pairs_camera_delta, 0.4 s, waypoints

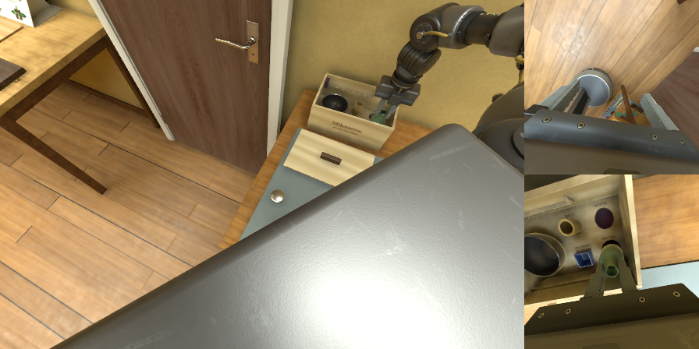R 403 -206 805, 0 47 88, 92 34 -18, 24. L -502 141 402, 0 47 88, 5 -88 47, 110. Base. Head -30 62. Camera 739, 0 -47 -88

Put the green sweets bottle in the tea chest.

R: position x=+0 y=+11 z=+19 rotation rx=+0.3 ry=+0.0 rz=+0.0 grip=-10 | L: position x=-1 y=+0 z=+0 rotation rx=+0.0 ry=+0.0 rz=+0.4 | base forward=+0 left=+0 turn_left=+0.0 | head pan=+0.3 tilt=-0.1
